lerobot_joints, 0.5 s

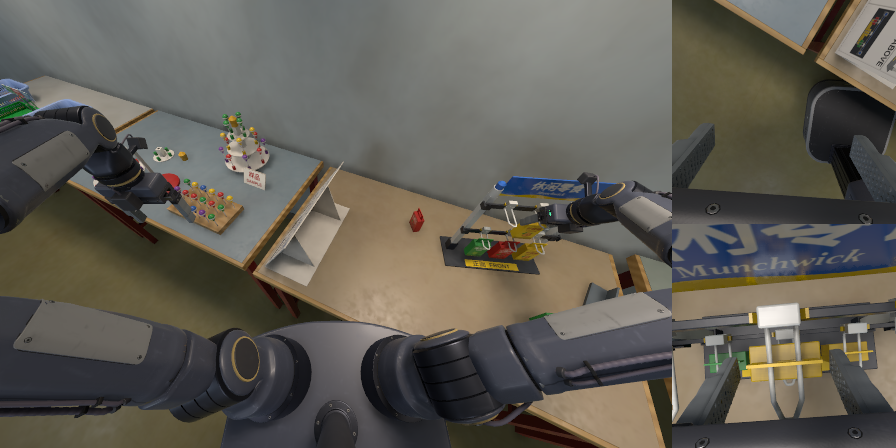R joints 73 30 36 77 -19 46 -35, 446 -618 274, 42 -4 -91, -10 -99 0, 72. L joints 18 3 -2 93 -19 78 -17, 371 410 402, 0 0 -100, 0 -100 0, 110. Torso joints 566. Base. Head 0 54. Camera 45 -1 830, 58 0 -81, 0 -100 0
{"right_j1.pos": 73.1, "right_j2.pos": 29.7, "right_j3.pos": 35.9, "right_j4.pos": 76.7, "right_j5.pos": -19.3, "right_j6.pos": 46.0, "right_j7.pos": -35.0, "right_grip.pos": 65, "left_j1.pos": 18.0, "left_j2.pos": 3.2, "left_j3.pos": -2.0, "left_j4.pos": 92.8, "left_j5.pos": -19.1, "left_j6.pos": 77.6, "left_j7.pos": -17.0, "left_grip.pos": 100, "t1.pos": 566.2, "forward.pos": 0.0, "left.pos": 0.0, "turn_left.pos": 0.0, "pan.pos": 0.1, "tilt.pos": 54.4}

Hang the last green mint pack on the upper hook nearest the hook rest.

{"right_j1.pos": 87.0, "right_j2.pos": 22.1, "right_j3.pos": 40.3, "right_j4.pos": 84.7, "right_j5.pos": -9.4, "right_j6.pos": 45.3, "right_j7.pos": -47.3, "right_grip.pos": 76, "left_j1.pos": 18.0, "left_j2.pos": 3.2, "left_j3.pos": -2.0, "left_j4.pos": 92.8, "left_j5.pos": -19.1, "left_j6.pos": 77.6, "left_j7.pos": -16.9, "left_grip.pos": 100, "t1.pos": 566.2, "forward.pos": 0.0, "left.pos": -0.2, "turn_left.pos": 0.0, "pan.pos": 0.2, "tilt.pos": 54.4}
